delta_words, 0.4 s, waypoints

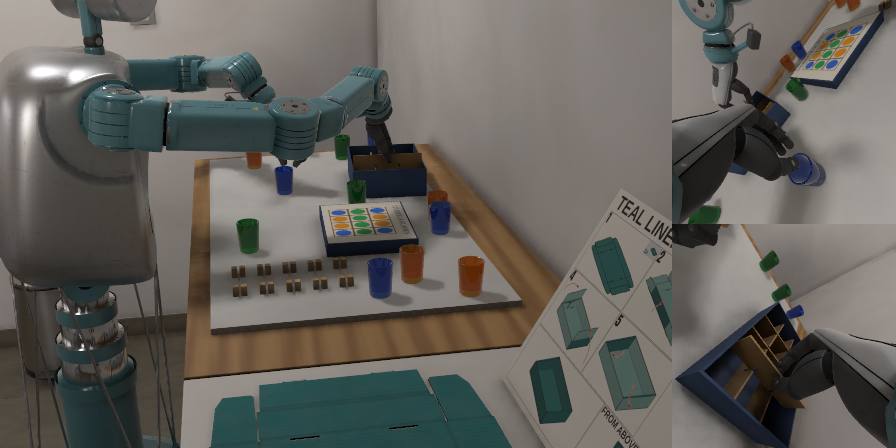R 97 522 1861, 31 95 4, -3 -4 100, 0, tips 15 39 124, 22 52 125, 4 53 125. L -120 523 1856, 0 100 0, -97 0 23, 14, tips 15 -32 124, 21 -61 126, 4 -61 125. Base. Camera 613, -1 34 94, 100 3 0

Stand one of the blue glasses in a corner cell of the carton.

R down 18 cw 1 tipleft 1t501511497i499492497m500497499 L left 1 down 11 open 1t500500500i500500500m500501500 B500500500
